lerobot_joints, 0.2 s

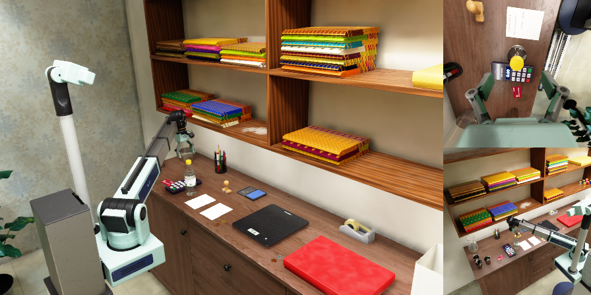R joints -39 105 144 144 -9 -109 118, 619 417 249, 3 -17 -99, -99 -15 0, 88. Torso joints 655. Base. Camera -395 -1287 1028, 56 75 -35, 79 -61 -6
{"j1.pos": -39.0, "j2.pos": 104.6, "j3.pos": 143.8, "j4.pos": 143.8, "j5.pos": -9.1, "j6.pos": -109.2, "j7.pos": 117.7, "grip.pos": 92, "t1.pos": 654.8, "forward.pos": 0.0, "left.pos": 0.0, "turn_left.pos": 0.0}

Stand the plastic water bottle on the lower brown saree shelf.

{"j1.pos": -42.9, "j2.pos": 102.9, "j3.pos": 138.2, "j4.pos": 138.2, "j5.pos": -19.4, "j6.pos": -107.5, "j7.pos": 102.3, "grip.pos": 96, "t1.pos": 654.8, "forward.pos": 0.0, "left.pos": -0.2, "turn_left.pos": 0.0}
